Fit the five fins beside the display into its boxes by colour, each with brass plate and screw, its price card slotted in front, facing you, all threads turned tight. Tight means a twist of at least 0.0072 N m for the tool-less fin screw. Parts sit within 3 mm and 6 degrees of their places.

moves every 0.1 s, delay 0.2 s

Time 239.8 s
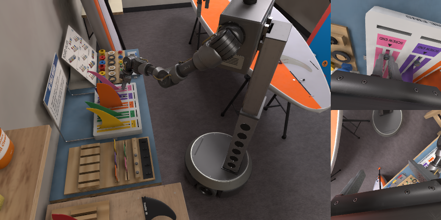C547 R550651577500600500454500411110e578568635 L425766551465593494515500401013e502706503

L500500501501519500500
L500500501500513500500
hold
hold
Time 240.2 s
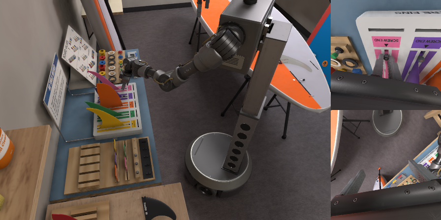C547 R550651577500600500454500411110e578568635 L425766552464593504490500400013e503708499

hold
hold
L500500500501500500513
hold
L500500500500500500500
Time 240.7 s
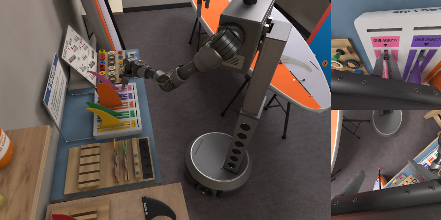C547 R550651577500600500454500411110e578568635 L425766552465593504488500401013e503709499

hold
L500500500
hold
hold
hold
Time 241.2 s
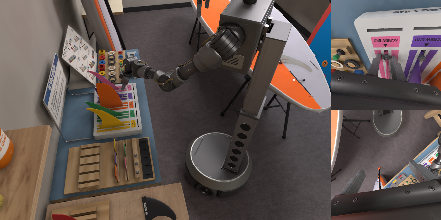C547 R550651577500600500454500411110e578568635 L425766552465593504488500401026e504709498

L503493500500494500500
L506486499500487500500
L508484494500483500500
L509486486500481500500
L509492473500480500500
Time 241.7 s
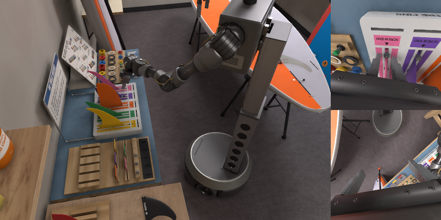C547 R550651577500600500454500411110e578568635 L427762551464593500502500400026e504709498

L510497462500479500500
L511501453499480500500
L512502448499481499500
L513502444500486499500
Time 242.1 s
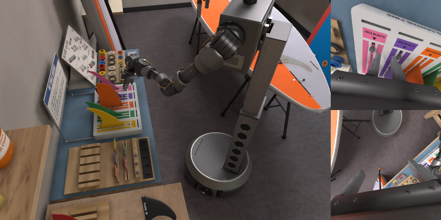C547 R550651577500600500454500411110e578568635 L431760537466593490530501405026e506714490

L514501442500491500500
L515501441
L514501441499498500500
L514501441
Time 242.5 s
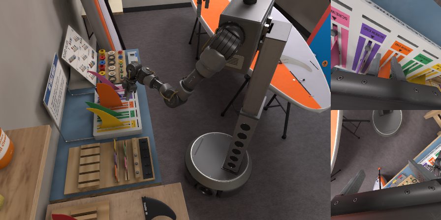C547 R550651577500600500454500411110e578568635 L437760514468594485543501410026e513720473

L514501442
L514502443
L514502442
L514501441
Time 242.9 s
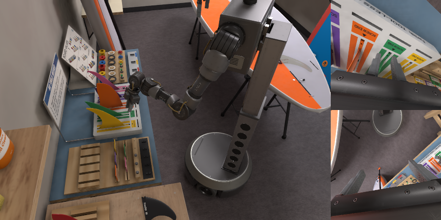C547 R550651577500600500454500411110e578568635 L441761494468594485544500410026e521724462

L514501442
L515501442
L515501443
L514501442
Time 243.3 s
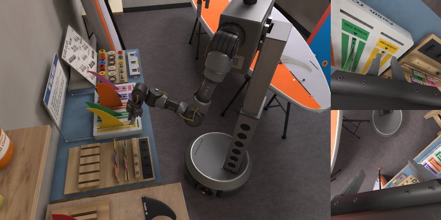C547 R550651577500600500454500411110e578568635 L447761470468594485544500410026e534727454

L513501443
L514501442
L514502442
L513502447
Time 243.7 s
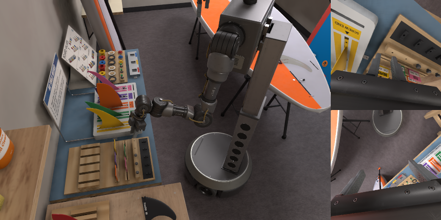C547 R550651577500600500454500411110e578568635 L453761446468594485544500410026e545730456

L512502452
L508501465
L505500478
L501500491
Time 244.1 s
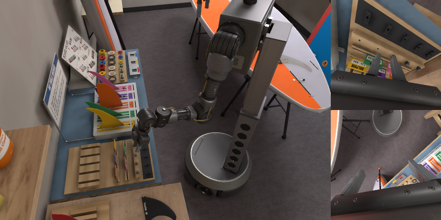C547 R550651577500600500454500411110e578568635 L458762425468594485544500410026e545731462

hold
hold
hold
L500500500
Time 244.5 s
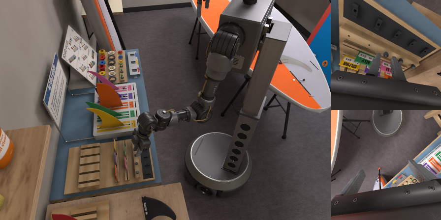C547 R550651577500600500454500411110e578568635 L458762421468594485544500410026e543731463

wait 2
L497505499
L495510497
L494511497
L495509497
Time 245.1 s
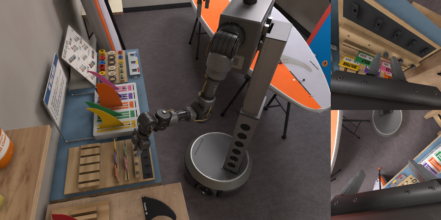C547 R550651577500600500454500411110e578568635 L458763421468594484544500410026e543731463

L497506498
hold
hold
hold
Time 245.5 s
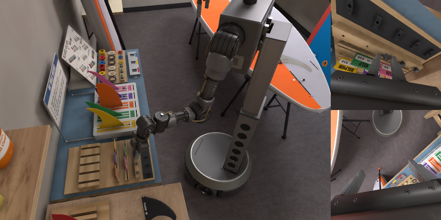C547 R550651577500600500454500411110e578568635 L456767420468594484544500410026e542730462

hold
L500500501500500500474
hold
L500500500
hold
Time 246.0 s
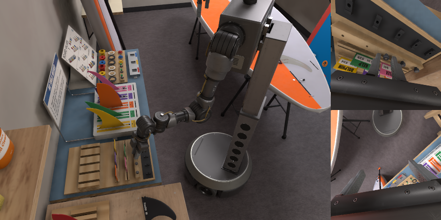C547 R550651577500600500454500411110e578568635 L456767420468594484544500410022e542730462

hold
hold
L500489500
L499479501
L497473508
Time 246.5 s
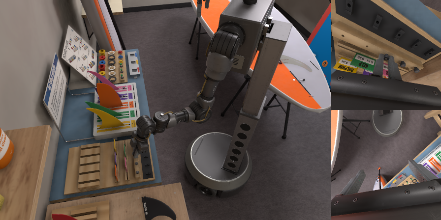C547 R550651577500600500454500411110e578568635 L456767420468594484544500410013e542730462

L495475517e497500497
L492484533
L488494546
L486500554
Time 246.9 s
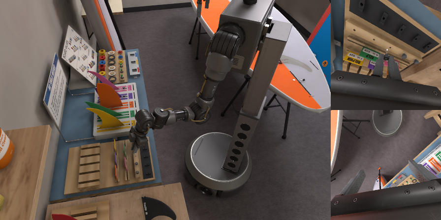C547 R550651577500600500454500411110e578568635 L455758423468593484544500410013e541730461

L486501555
L486501555
L485501556
L485501557
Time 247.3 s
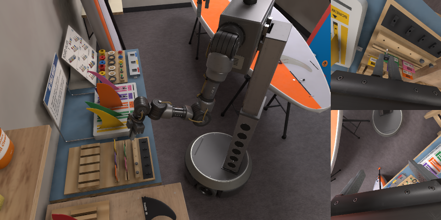C547 R550651577500600500454500411110e578568635 L450756443468593484544499410013e541730456

L485501556
L485500556
L485500556
L485500557
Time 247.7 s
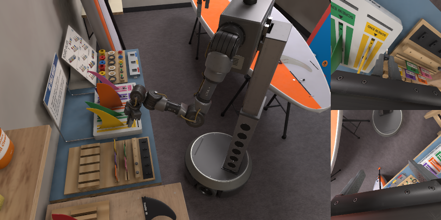C547 R550651577500600500454500411110e578568635 L445757465468593484544499410013e534727454

L485500556
L485500555
L486501553
L488503545501500500500
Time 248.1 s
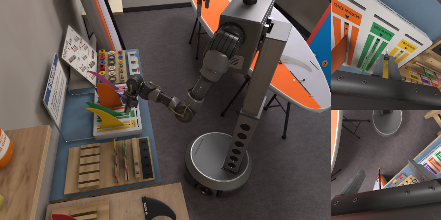C547 R550651577500600500454500411110e578568635 L439757488468593484544499410013e522724460

L489505537
L492506527
L494504517
L497502508
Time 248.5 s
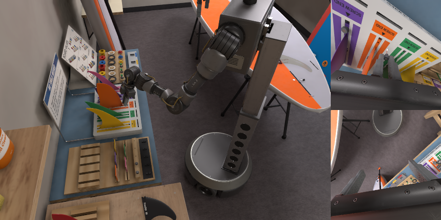C547 R550651577500600500454500411110e578568635 L433758508469594484544500410013e512719472

hold
hold
L500500500
hold
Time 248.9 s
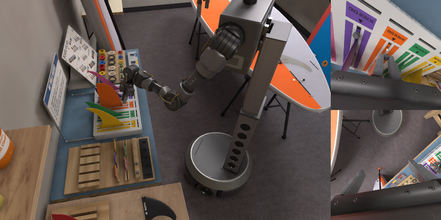C547 R550651577500600500454500411110e578568635 L432759511468594484544500410013e511719473

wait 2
L501501500
L502503501500500499500
L502505502
L501506501
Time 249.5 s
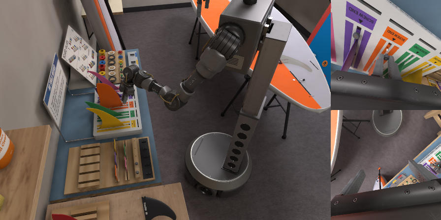C547 R550651577500600500454500411110e578568635 L432760511469594484544500410013e511719473

L500506500
L499506500
L499506500
L499506500
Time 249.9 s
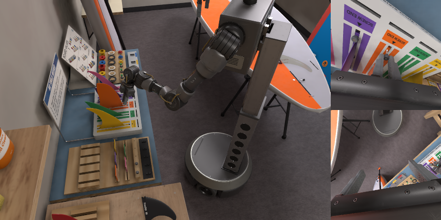C547 R550651577500600500454500411110e578568635 L433762512469594484544500410013e511719474

L499505500
L500504500
L500503500
L500504500
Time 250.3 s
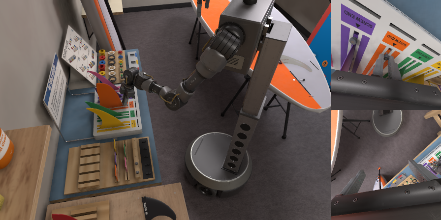C547 R550651577500600500454500411110e578568635 L432764512469594484544500410013e512719474

hold
hold
hold
hold
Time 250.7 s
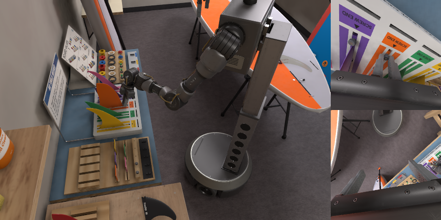C547 R550651577500600500454500411110e578568635 L432765512469594484544500410013e512719474

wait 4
L500500500501508500500
L500501500501516500500
L500501500501520500500
L500501501500520500510
